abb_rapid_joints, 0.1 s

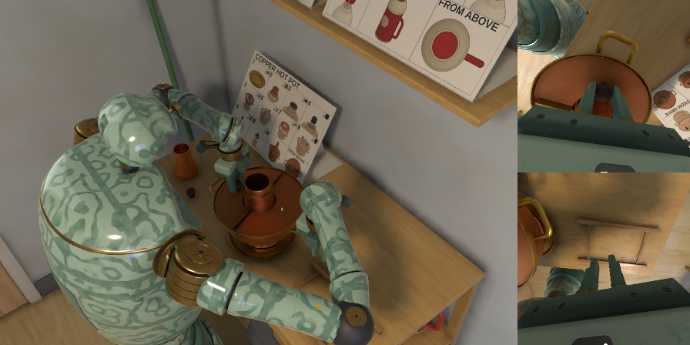R joints 74 55 -68 125 122 -123 -91, 403 -229 190, 1 0 -100, 34 -94 0, 19. L joints 77 35 -76 125 121 -125 -112, 376 112 179, 1 -1 -100, 89 45 0, 28. Torso joints 310. Base. Camera -120 -834 1309, 36 60 -72, 81 -58 -7
T_ROB_R: MoveAbsJ [74.0,54.6,-67.8,124.9,121.5,-122.7,-90.7], vmax, fine, tool0;
T_ROB_R: g_MoveTo 18.6;
T_ROB_L: MoveAbsJ [77.4,34.7,-75.9,124.8,120.6,-125.4,-112.4], vmax, fine, tool0;
T_ROB_L: g_MoveTo 28.1;
Set_torso [309.9];
Set_base [0.0,0.0,0.0];

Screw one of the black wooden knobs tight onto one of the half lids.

T_ROB_R: MoveAbsJ [73.6,54.5,-67.8,124.8,121.1,-122.5,-90.9], vmax, fine, tool0;
T_ROB_L: MoveAbsJ [72.6,33.6,-71.1,124.3,122.4,-131.5,-137.5], vmax, fine, tool0;
T_ROB_L: g_MoveTo 20.3;
Set_torso [311.7];
Set_base [0.1,-0.1,0.0];
